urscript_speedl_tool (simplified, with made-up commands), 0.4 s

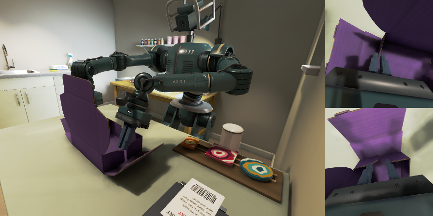R -288 270 570, 0 100 -1, 64 1 77, 38. L -113 273 419, -29 89 -35, -78 0 63, 8. Base. Camera 342, 1 32 95, 100 -4 0

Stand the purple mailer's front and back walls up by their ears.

right: speedl(in_tool([0.000, -0.001, 0.001, 0.00, 0.00, 0.00]), a=5)
right: rq_move(162)
left: speedl(in_tool([0.057, -0.166, -0.103, -0.02, 0.49, 0.04]), a=5)
left: rq_move(122)
set_base([0.000, 0.000, 0.000])
